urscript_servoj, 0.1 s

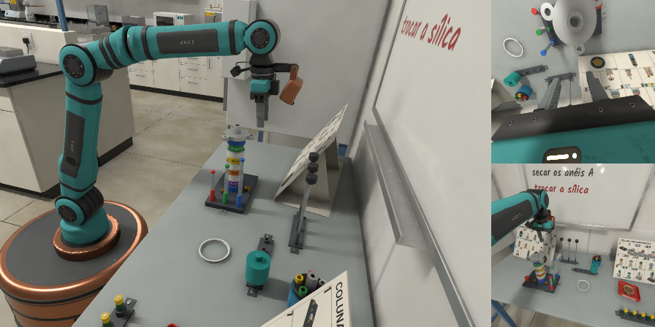R joints 2 11 71 0 93 2, 779 -29 292, 10 -1 -100, 7 100 0, 49. Camera 855 -831 588, -12 87 -49, 98 18 7
servoj([0.0397, 0.1915, 1.2350, -0.0015, 1.6160, 0.0346])
rq_move(142)

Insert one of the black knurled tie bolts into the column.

servoj([0.0671, 0.2696, 1.1603, -0.0008, 1.5264, 0.0159])
